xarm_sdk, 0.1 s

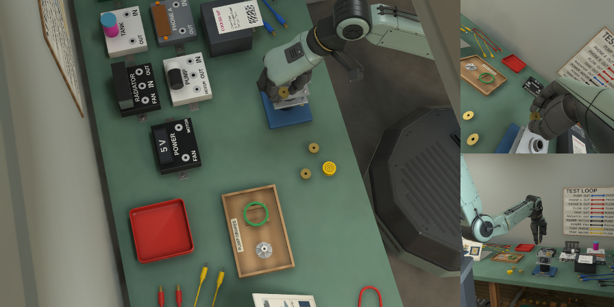R 562 -324 182, 0 0 -100, 94 -34 0, 16, tips 19 38 149, 32 73 150, 8 73 149, -13 52 67. Base. Camera 1051 163 1591, -20 -29 -94, -83 56 1
arm.set_servo_cartesian([562.1, -323.8, 182.2, 180.0, 0.0, 70.0])
arm.set_gripper_position(115)
arm.move_thumb(18.9, 37.9, 148.9)
arm.move_index(31.7, 72.5, 150.0)
arm.move_middle(8.2, 72.5, 149.3)
arm.move_ring(-13.3, 52.0, 67.5)
base.move(0.0, 0.0, 0.0)

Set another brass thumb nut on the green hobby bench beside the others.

arm.set_servo_cartesian([573.7, -283.9, 172.6, 180.1, -0.1, 70.0])
arm.set_gripper_position(5)
arm.move_thumb(20.1, 48.8, 145.6)
arm.move_index(30.5, 66.8, 148.5)
arm.move_middle(8.0, 69.4, 147.9)
arm.move_ring(-13.3, 52.1, 67.5)
